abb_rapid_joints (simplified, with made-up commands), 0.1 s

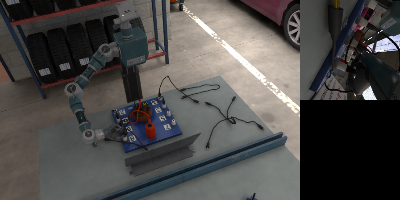R joints 58 57 -77 63 -17 80 -10, 565 -217 60, 60 76 -24, -78 62 2, 1, tips 16 37 104, 18 62 108, 7 45 62, -10 43 56, -22 42 51. Torso joints 721. Base. Camera 1608 -323 1283, -71 19 -68, 34 94 -9
MoveAbsJ [57.8,56.6,-77.2,62.8,-16.7,80.4,-10.2], v10, fine, tool0;
g_MoveTo 1.1;
Set_thumb [15.6,37.4,104.0];
Set_index [18.3,61.9,108.2];
Set_middle [6.6,45.0,62.5];
Set_ring [-10.4,43.1,56.1];
Set_little [-22.1,42.1,51.1];
Set_torso [720.9];
Set_base [0.0,0.0,0.0];

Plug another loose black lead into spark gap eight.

MoveAbsJ [57.1,55.8,-77.4,61.3,-17.1,80.7,-11.1], v100, fine, tool0;
g_MoveTo 0.0;
Set_thumb [19.2,51.0,96.5];
Set_index [21.2,44.6,98.1];
Set_middle [6.8,44.2,63.3];
Set_ring [-10.7,42.6,55.6];
Set_little [-21.7,42.1,51.2];
Set_torso [720.0];
Set_base [0.0,-0.2,0.0];
